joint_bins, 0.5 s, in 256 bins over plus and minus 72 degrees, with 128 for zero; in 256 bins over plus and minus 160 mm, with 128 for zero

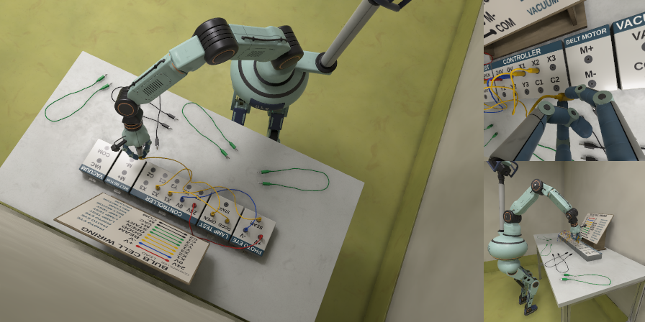R joints 59 40 88 44 49 64, 382 -457 127, 42 10 -90, -79 -44 -42, 18, tips 0 28 100, 12 3 142, -11 3 142. Torso joints 269. Base. Camera 809 -206 1531, -31 8 -95, -9 99 11

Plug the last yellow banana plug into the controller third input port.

139 133 140 172 144 98 5 128 128 128 128 128 128 128 128 128 128 128 128 128
